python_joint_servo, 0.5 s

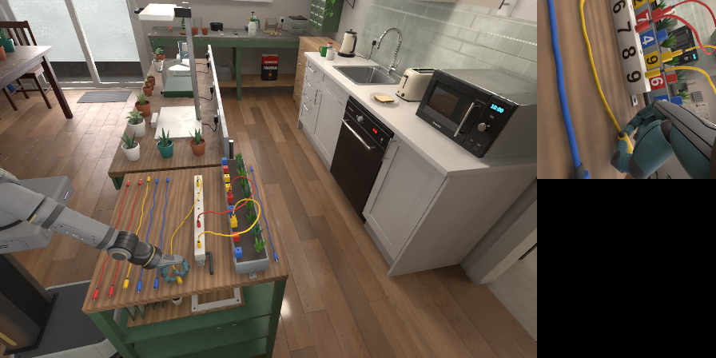R joints 54 63 31 83 -36 3 -40, 574 -268 802, 14 -38 -92, 94 34 0, 3, tips 15 27 90, 16 48 91, 5 37 61. Torso joints 564. Base. Camera 696 -763 1595, 22 75 -63, 97 -24 6
arm.servo_j([0.943, 1.101, 0.543, 1.442, -0.632, 0.047, -0.701])
arm.gripper.move(0.003)
arm.move_thumb(0.015, 0.027, 0.090)
arm.move_index(0.016, 0.048, 0.091)
arm.move_middle(0.005, 0.037, 0.061)
torso.move(0.564)
base.move(0.000, 0.000, 0.000)

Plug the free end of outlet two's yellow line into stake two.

arm.servo_j([0.945, 0.968, 0.585, 1.503, -0.567, 0.097, -0.633])
arm.gripper.move(0.000)
arm.move_thumb(0.017, 0.041, 0.083)
arm.move_index(0.018, 0.035, 0.083)
arm.move_middle(0.005, 0.037, 0.055)
